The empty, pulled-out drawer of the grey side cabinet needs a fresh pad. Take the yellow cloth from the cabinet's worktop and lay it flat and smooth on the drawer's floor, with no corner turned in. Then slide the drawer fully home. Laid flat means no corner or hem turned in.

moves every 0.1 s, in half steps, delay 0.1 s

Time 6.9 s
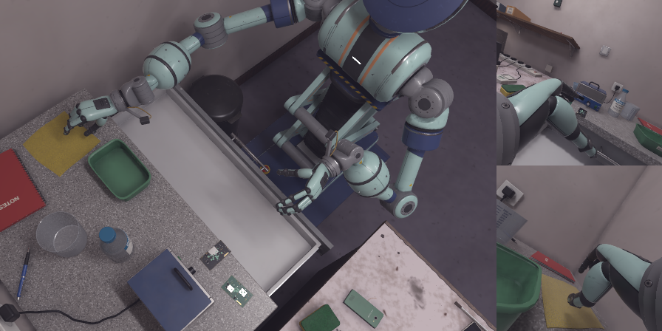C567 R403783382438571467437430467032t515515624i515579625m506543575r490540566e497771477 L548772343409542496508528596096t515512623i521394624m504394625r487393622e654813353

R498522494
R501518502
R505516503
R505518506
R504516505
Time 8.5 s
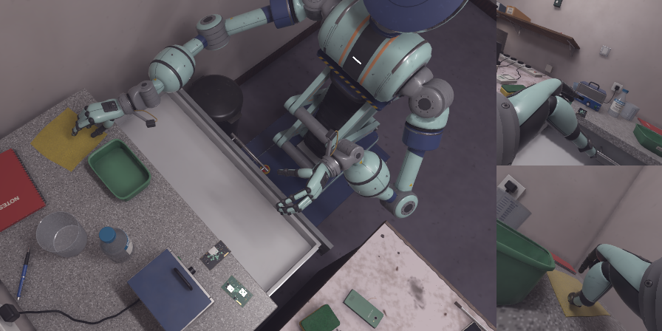C567 R407790387437571468436429469030t516516624i515579625m506543575r490540566e499778480 L548771343409542496508528596096t515512623i521394624m504394625r487393622e654813353

R528504539
R528504539502504499500t498489500
R530504541502506499500t498489500
R530502538
R522492531501504502500
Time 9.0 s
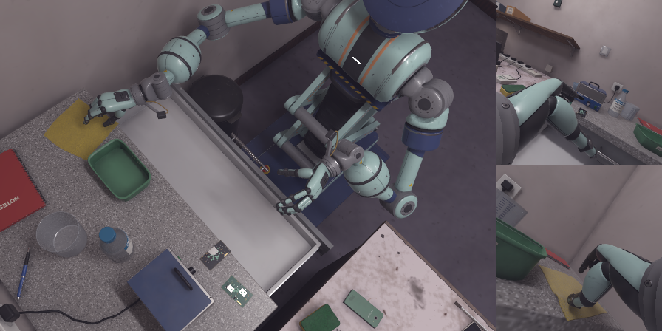C567 R414789397436571471435429472032t515514624i515579625m506543575r490540566e499780493 L548771343409542496509528596096t515512623i521394624m504394625r487393622e654814353

R517482523
R523476517498502504500
R533476517495502510500t500501500
R554488523492502518500t501507500
R570500529490500525500t501509500e520534533
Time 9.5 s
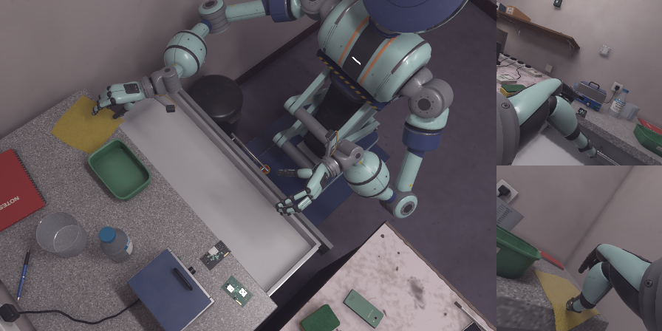C567 R421785402432567471438426474040t514506624i515579625m506543575r490540566e500781500 L548772343409542496509528596096t515512623i521394624m504394625r487393622e654814353

R581514533488500532500e527542538
R584522533487502534500e532546531
R573536530486502533500
R555546524486500530500
R541558517489500528500
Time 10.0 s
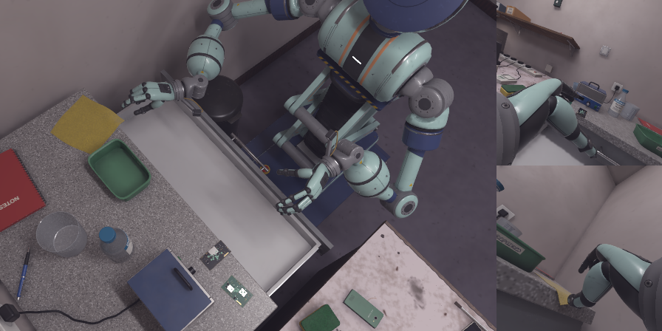C567 R439790409416543466460410484032t515514624i515579625m506543575r490540566e507790512 L548771343409542496508528596096t515512623i521394624m504394625r487393622e654813353

R531560515491500526500
R523550509493500519500
R515534508493500514500
R508516503497500508500
hold
